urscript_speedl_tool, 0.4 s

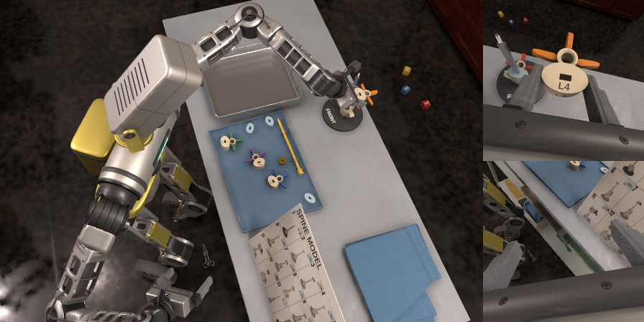R -130 1215 217, 41 60 69, 91 -32 -26, 110. L 389 1183 786, 70 68 23, 31 0 -95, 50. Base. Camera 1477, 1 91 42, 100 -1 0

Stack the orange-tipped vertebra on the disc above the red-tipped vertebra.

speedl(in_tool([0.000, 0.000, 0.000, 0.00, 0.00, 0.00]), a=5) # right
rq_move(0) # right
speedl(in_tool([0.007, -0.014, 0.005, 0.00, 0.00, 0.00]), a=5) # left
rq_move(162) # left
set_base([0.000, 0.000, 0.000])
